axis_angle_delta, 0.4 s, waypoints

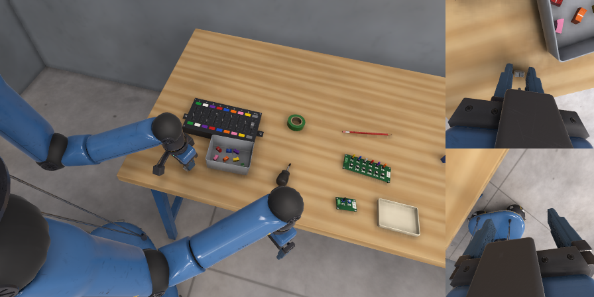R 491 -310 843, 0 0 -100, 0 -100 0, 94. L 442 26 832, 20 4 -98, 22 -98 0, 26. Camera 216 -433 1660, 35 44 -83, 81 -59 3

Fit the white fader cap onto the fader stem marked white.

right position: 0.0 0.0 0.0
left position: -0.3 -0.3 -1.8; rotation: 0.00 0.01 1.00 4.8
